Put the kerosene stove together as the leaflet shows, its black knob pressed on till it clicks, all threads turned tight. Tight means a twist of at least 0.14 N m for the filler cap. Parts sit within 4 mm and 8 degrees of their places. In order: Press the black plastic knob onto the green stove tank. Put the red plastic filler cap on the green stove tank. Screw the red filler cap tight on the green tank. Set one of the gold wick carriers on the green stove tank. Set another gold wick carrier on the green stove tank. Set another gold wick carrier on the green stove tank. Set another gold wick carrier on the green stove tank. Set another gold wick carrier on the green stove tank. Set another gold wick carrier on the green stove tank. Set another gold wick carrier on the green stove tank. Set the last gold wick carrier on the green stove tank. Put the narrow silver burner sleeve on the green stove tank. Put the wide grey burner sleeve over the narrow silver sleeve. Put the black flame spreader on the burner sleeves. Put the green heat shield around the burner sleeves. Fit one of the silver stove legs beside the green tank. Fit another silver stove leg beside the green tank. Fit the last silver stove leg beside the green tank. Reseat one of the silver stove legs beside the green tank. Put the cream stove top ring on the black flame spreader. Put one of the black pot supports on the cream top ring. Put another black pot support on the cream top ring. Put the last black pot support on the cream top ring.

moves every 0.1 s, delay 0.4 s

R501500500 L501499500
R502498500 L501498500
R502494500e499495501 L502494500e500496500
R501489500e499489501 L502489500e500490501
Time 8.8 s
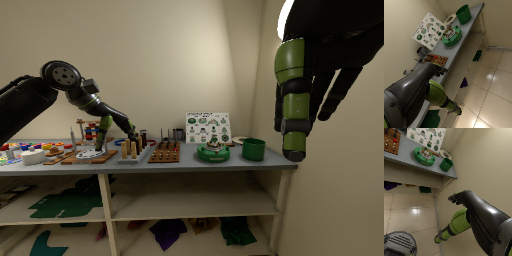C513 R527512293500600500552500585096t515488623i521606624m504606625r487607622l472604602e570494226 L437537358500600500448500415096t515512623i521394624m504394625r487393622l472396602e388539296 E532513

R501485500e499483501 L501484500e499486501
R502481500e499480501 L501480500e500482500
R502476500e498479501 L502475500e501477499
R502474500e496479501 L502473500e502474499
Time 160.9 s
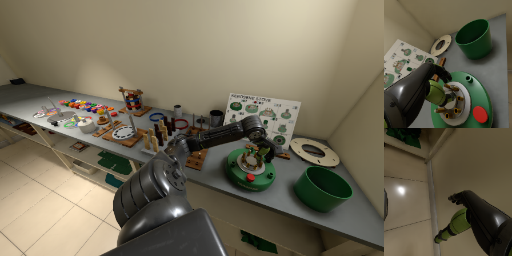C535 R576735177497597477588513546096t515488623i521606624m504606625r487607622l472604602e506632156 L578614351504600501406504467035t515478625i524428625m506427625r490459562l478460556e486598353 E566535

L449494521500485500500t500499500r500500501l501500501e443469504
L453495518500487501500r500500501e449472500
L460497514500489501500e465495492
L463499514499489501500l500501501e474516485
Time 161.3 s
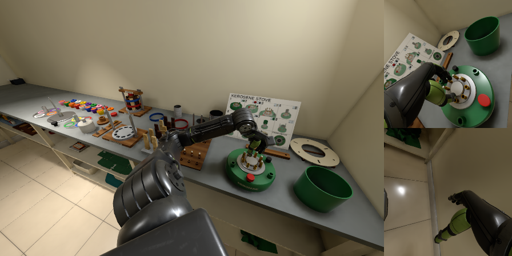C535 R576735177497597478588513546096t515488623i521606624m504606625r487607622l472604602e506632156 L567608356504600501410504456035t515478625i524429625m506429625r490460565l478460558e477593355 E566535

L457500518499488501500e477529478
L447501522499485502500
L440503523499483502500
L438503523500483502500
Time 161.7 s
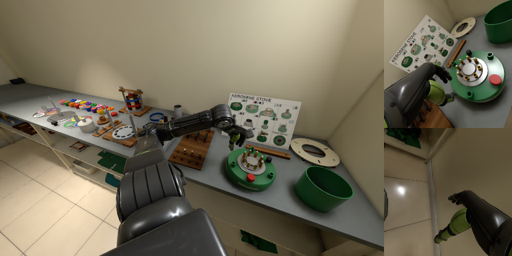C535 R576734177497597478588513546096t515488623i521606624m504606625r487607622l472604602e506632156 L550606363503600502419504441034t515477625i524429625m506429625r490460566l479460559e457585355 E566535

L439506523500483502500
L441509523499483501500
L449513520499485501500
L458517516499487502500
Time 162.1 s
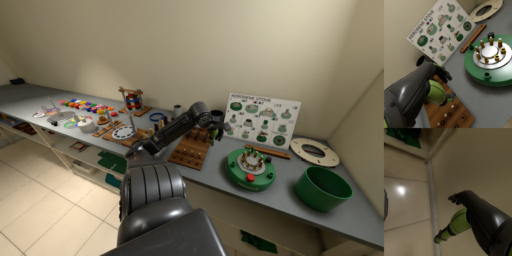C535 R576735177497597478588513546096t515488623i521606624m504606625r487607622l472604602e506632156 L524606374503600502436503423034t515477625i524429625m506429625r490460566l478461560e447599343 E566535

L466521513499490502500
L473523511500492501500
L481524507500494501500
L489525503500496501500e494507483
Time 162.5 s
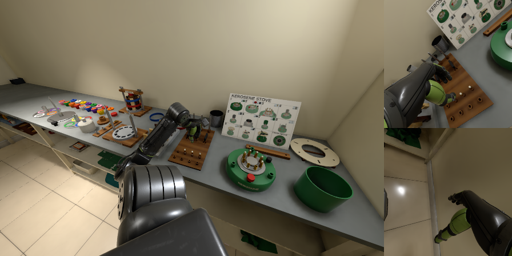C535 R576735177498597478588513546096t515488623i521606624m504606625r487607622l472604602e507632156 L501610384502600502456503410034t515477625i524429625m506429625r490460566l478461560e439608331 E566535

L496524501
L500522500
L502516500
L501508500
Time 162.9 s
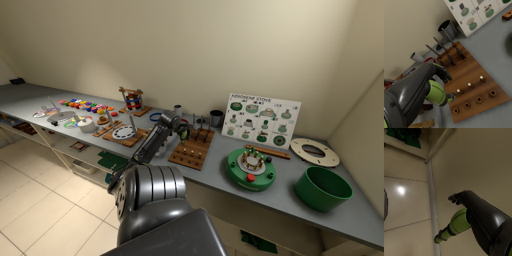C535 R576735177498597478588513546096t515488623i521606624m504606625r487607622l472604602e507632156 L490620388500600501466501406034t515477625i524429625m506429625r490460566l478461560e436613321 E566535

L501502499
hold
L502499499
hold
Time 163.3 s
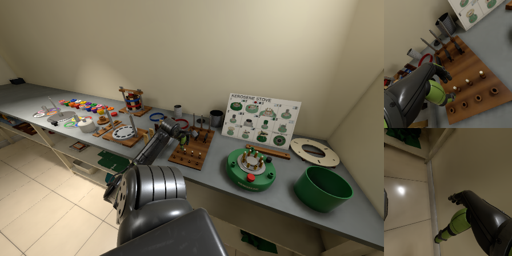C535 R576734177498597478588513546096t515488623i521606624m504606625r487607622l472604602e506632156 L489628389500600502467501406034t515477625i524429625m506429625r490460566l478461560e435616316 E566535

hold
hold
hold
L503499500
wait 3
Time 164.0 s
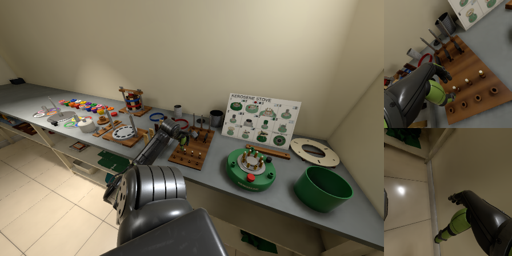C535 R576734177497597478588513546096t515488623i521606624m504606625r487607622l472604602e506632156 L489629388500600502467502406034t515477625i524429625m506429625r490460566l478461560e435616316 E566535

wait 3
L501506499t500497500i500501500m500501500
L502513498t501493499i499503500m500503499r500500498l501499499
L502516498t500498500i500501500m500501500r499500500l501500500
L501515499t500495499i500503500m500503500r500500499l500500499
L501509500t500499500i500501500m501500500r500500501l500500501
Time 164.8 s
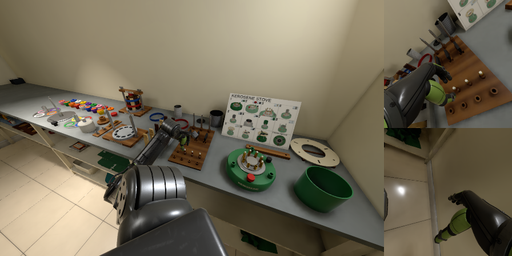C535 R576734177498597478588513546096t515488623i521606624m504606625r487607622l472604602e506632156 L489629389500600502467502406034t515477625i524429625m506429625r490460566l478461560e435616316 E566535

Lt500495499i500503499m500502499r500500499l500500499
Lt500499500i500501500m500501500r500500501l501500500
Lt500496499i500503499m500503499r500500499l500500499
Lt500498501i500503501m500504501r500500501l500500501
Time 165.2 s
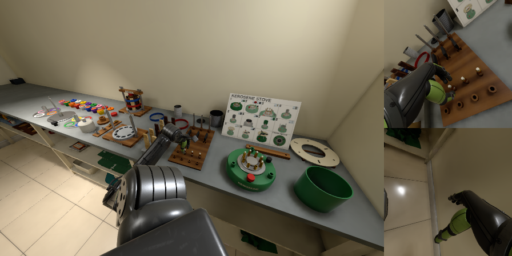C535 R576734177497597478588513546096t515488623i521606624m504606625r487607622l472604602e506632156 L489635388500600502466502406027t515473624i524431625m506431625r490460566l479461559e435618312 E566535

Li500503501
Lt500499501i500503501m500504501
Lt500496500i500506500m500505500
Lt500495500i500507500m500506500
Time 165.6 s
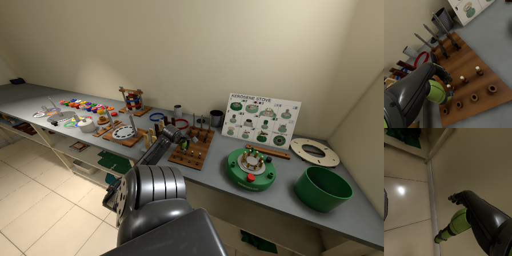C535 R576734177497597478588513546096t515488623i521606624m504606625r487607622l472604602e506632156 L489636388500600502467502406022t515469624i524434625m506433625r490460566l479461559e436618312 E566535

Lt499495500i500507500m500506500
Lt499496500i500507500m500506500
Lt500500499i500507499m500501499
Lt501495498i499503498m500502498r500500499l500500499
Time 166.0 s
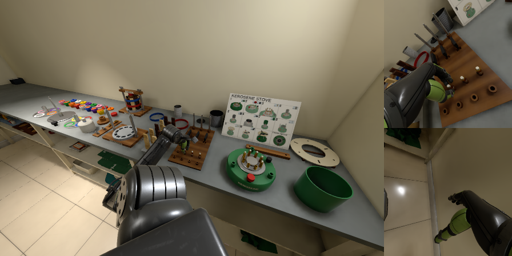C535 R576734177497597478588513546096t515488623i521606624m504606625r487607622l472604602e506632156 L489636388500600502467502406014t516467625i524438626m506438626r490460566l478461560e436618312 E566535

Lt501489496i499502498m500504497r500500497l501500497
Lt501490497
Lr500500497l501499497
Lt501493498i499503499r500500497l501500497
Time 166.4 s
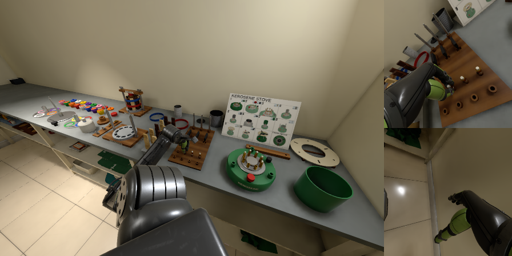C535 R576734177497597478588513546096t515488623i521606624m504606625r487607622l472604602e506632156 L489636388500600502467502406005t515465625i524446626m506443626r490460566l478461560e436618312 E566535

Lr500500497l500500498
Lr500500497l500500498
L501498499
L501488499r500499497l500499498
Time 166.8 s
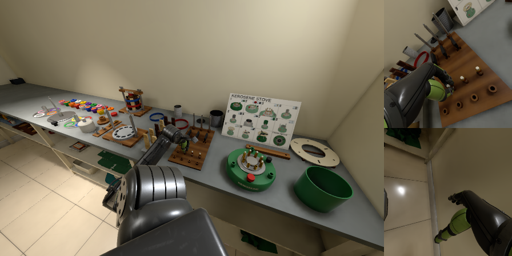C535 R576734177498597478588513546096t515488623i521606624m504606625r487607622l472604602e506632156 L489636388500600502467502406004t515462624i524445625m507443625r490460563l479461557e436618312 E566535

L503478500
L510477502500502500500
L519482504499505500500r500499499l500499499
L532486508499508500500
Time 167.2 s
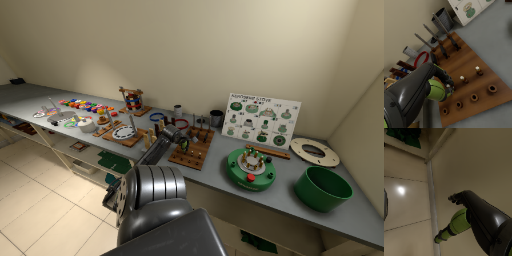C535 R576734177497597478588513546096t515488623i521606624m504606625r487607622l472604602e506632156 L489636388500600502467502406004t516463624i524445625m507443625r490460560l479460554e436618312 E566535

L543487511500510500500
L555485510500514500500r499499499
L563483505500517500500
L566481496501519499500
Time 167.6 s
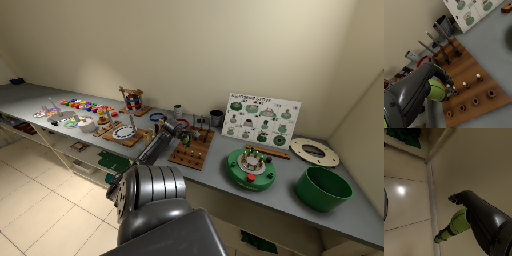C535 R576734177498597478588513546096t515488623i521606624m504606625r487607622l472604602e507632156 L493627389500600501463501407004t516463624i524445625m507443625r490459558l478459552e437615319 E566535

L566479487501520499500t501491497i499504498m499505498r500499499l500500499
L562479477500520499500t501490497i499505498e524473531
L559479469500520499500t501489497m499506498e524474527
L551481462500519499500e525481520
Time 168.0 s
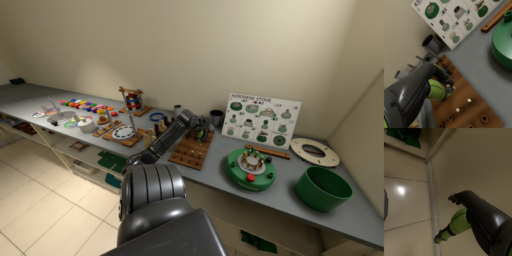C535 R576734177497597477588513546096t515488623i521606624m504606625r487607622l472604602e506632156 L515622392500600500445500416004t516463624i524445625m507443625r490458557l478459552e446608335 E566535

L544483457500517499500e526488514
L534486458500514499500
L526488462499512499500
L520492468499509499500
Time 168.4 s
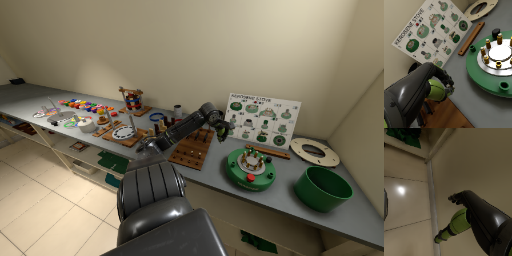C535 R576735177497597477588513546096t515488623i521606624m504606625r487607622l472604602e506632156 L542614384500600501423500436003t516462624i524446625m506443625r490457556l478459551e457597349 E566535

L515496475500507499500t500494498i499503500m500505498
L510501483500505500500
L507506488499503500500i499503499
L504511494
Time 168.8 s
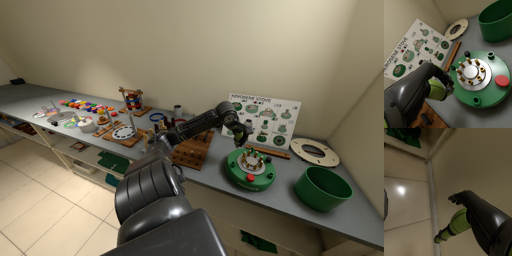C535 R576735177497597477588513546096t515488623i521606624m504606625r487607622l472604602e506632156 L556608367500600500411500454002t516461624i524446625m506443626r490457556l478459551e467593354 E566535

L501514498
L500510499
L500505499
hold
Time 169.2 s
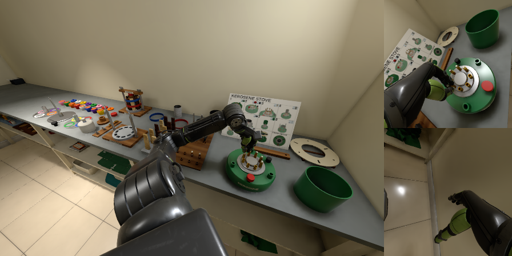C535 R576735177497597477588513546096t515488623i521606624m504606625r487607622l472604602e506632156 L561609359500600500408500461003t516462624i524446626m506443626r490457556l478459551e472595354 E566535

hold
hold
hold
hold
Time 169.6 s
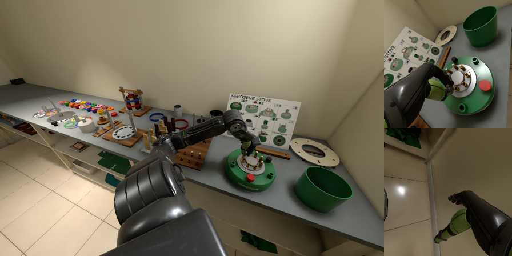C535 R576735177497597478588513546096t515488623i521606624m504606625r487607622l472604602e506632156 L561613358500600499408500461003t516462624i524446625m506443626r490457556l478459551e470597353 E566535

L499499499
hold
hold
Lt499493498
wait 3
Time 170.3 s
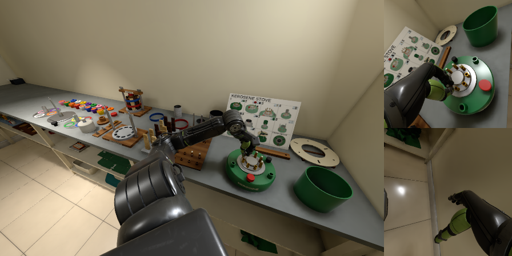C535 R576735177497597477588513546096t515488623i521606624m504606625r487607622l472604602e506632156 L561613358501600500408500461003t516462624i524446625m506443626r490457556l478459551e470597353 E566535

hold
hold
L501502498502500499500
L501505497504500498500
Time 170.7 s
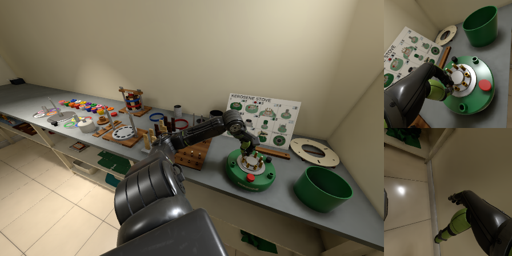C535 R576735177497597477588513546096t515488623i521606624m504606625r487607622l472604602e506632156 L561613358500600499408500461003t515462624i524446625m506443626r490457556l478459551e470597353 E566535

L500507497503500498500
L500508499502500499500
L500510499
L500510499
L501507499
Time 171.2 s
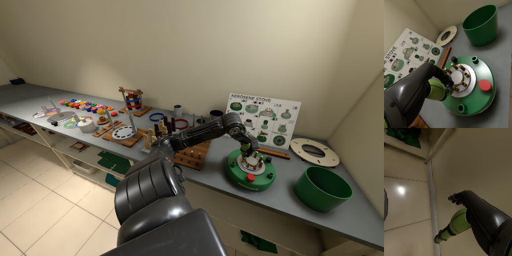C535 R576735177497597477588513546096t515488623i521606624m504606625r487607622l472604602e506632156 L561615358502600503408503461003t515462624i524446625m506443626r490457556l478459551e469598352 E566535

L501504499
hold
hold
L500499500t500494498i500502499m500504498
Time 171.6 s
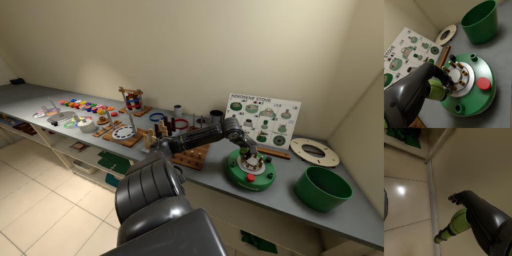C535 R576735177497597478588513546096t515488623i521606624m504606625r487607622l472604602e506632156 L561619358503600504408504461003t515462624i524446625m506443626r490457556l478459551e467599351 E566535

L500498500t500498500i500501500m500501500
Lt500501500i500499500m500499500
L500498499t500503500i500497500m500497500
L500497499t500505500i500495500m500495500
L500495499t500515499i501483499m500485499r500502504l500500503
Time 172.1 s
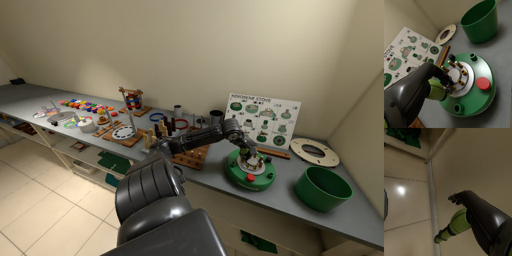C535 R576735177497597478588513546096t515488623i521606624m504606625r487607622l472604602e506632156 L561620358503600504408504461003t515462624i524446625m506443626r490457556l478459551e467600351 E566535

L501487499t500513500i500485500m500488500r500501504l500501503
L500479499t500509500i499490500m500493500r500502507l501502506
L496480500500499500500l501501503
L492487502500497500500r500500503l500500503
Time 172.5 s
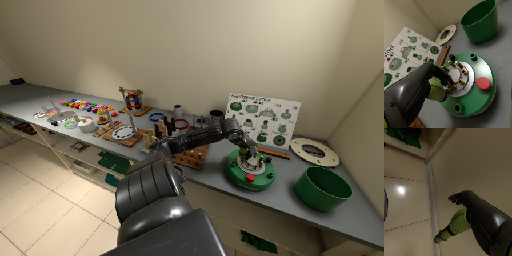C535 R576735177497597477588513546096t515488623i521606624m504606625r487607622l472604602e506632156 L561620358503600504408504461009t515465624i524443625m506439626r490457556l478459551e467600351 E566535

L484496506500494500500r500500502l500500502
L474504511499491500500m501501500r500500502
L463509515499488500500r500500502e466506487
L453512519499485500500l501500501e464516478
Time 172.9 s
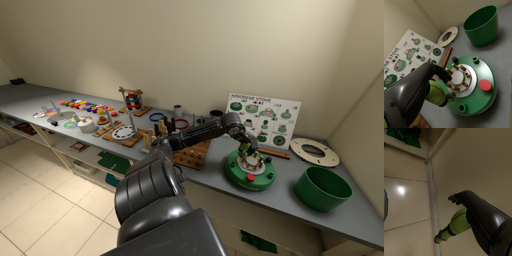C535 R576735177497597477588513546096t515488623i521606624m504606625r487607622l472604602e506632156 L561614358503600504408504461034t515477624i524429625m506428626r490459562l478460556e468597352 E566535

L446513522499482501500r500500501e464522470
L441513523499480501500
L440513523499480501500
L444513522499481502500
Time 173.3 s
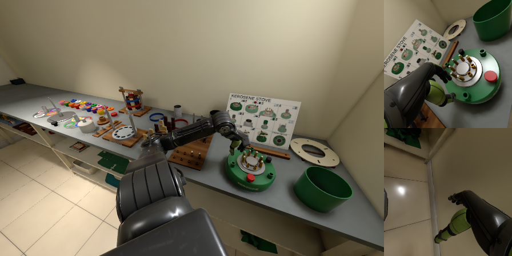C535 R576735177497597478588513546096t515488623i521606624m504606625r487607622l472604602e506632156 L552613362503600503413504451035t515478624i523429625m506429626r490460565l478460558e457597350 E566535

L452511520500483502500
L459510517500486501500
L467508513499489501500
L475506510499491501500
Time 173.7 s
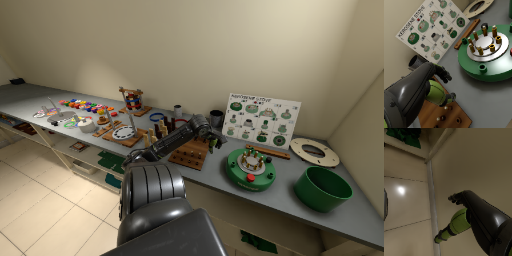C535 R576735177497597478588513546096t515488623i521606624m504606625r487607622l472604602e506632156 L525619373503600502432503427035t515478624i523429625m507429626r490460566l479460559e443607335 E566535

L482505507500493501500
L488505505500495501500
L493508503
L498510501500499500500
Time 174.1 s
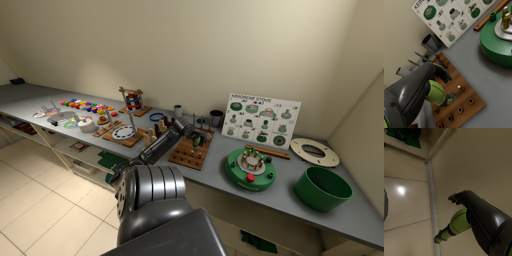C535 R576735177498597478588513546096t515488623i521606624m504606625r487607622l472604602e507632156 L507624381501600502449502414035t515478624i523429625m507429626r490460566l479460559e437612324 E566535

L500508499
L501504499
hold
hold
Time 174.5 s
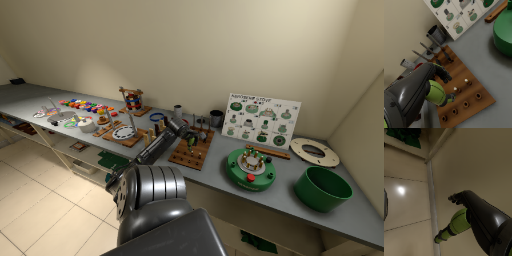C535 R576735177497597478588513546096t515488623i521606624m504606625r487607622l472604602e507632156 L500626384500600501456501410035t515478624i523429625m507429626r490460566l479460559e435613321 E566535

hold
hold
hold
L502499500
